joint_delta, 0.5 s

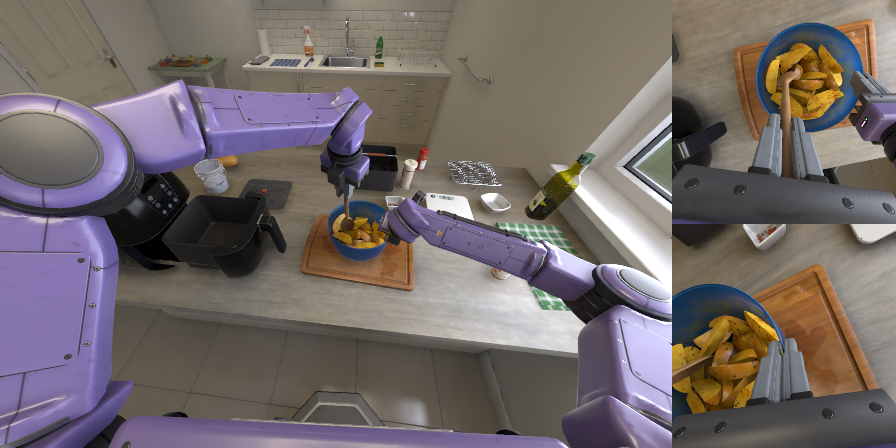R joints 79 45 95 110 22 94 62, 573 -148 119, 55 -4 -84, -33 -93 -17, 5. L joints 133 5 53 76 108 80 1, 568 -1 275, 23 -2 -97, -48 -87 -9, 12. Torso joints 827. Base. Head 2 48. Camera 129 3 641, 67 3 -74, 4 -100 0

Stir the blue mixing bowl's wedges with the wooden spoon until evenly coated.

R497502502502498495506498 L468514548491552517489488 B500500500 E500500
